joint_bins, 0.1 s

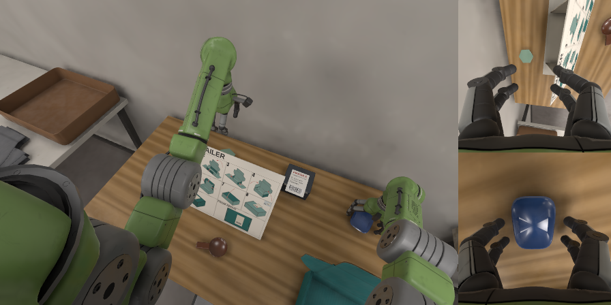R joints 23 32 22 14 23 -80 113, 564 -400 810, 1 0 -100, -39 -92 0, 96, tips 19 -57 147, 18 56 147, -18 56 147, -18 -55 147. L joints 0 8 81 30 58 -144 49, 594 197 1150, 14 -2 -99, -98 13 -14, 59, tips 19 38 147, 18 -38 146, -18 -37 146, -18 38 147. Torso joints 832. Base. Camera 105 22 1671, 57 19 -80, 31 -95 0

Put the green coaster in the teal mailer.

128 133 121 127 126 132 126 186 128 128 128 128 128 128 128 128 128 128 128 128 128 128 128 128 128 128 128 120 128 128 128 128 128 128 128 128 128 128 128 128 128 128 128 128
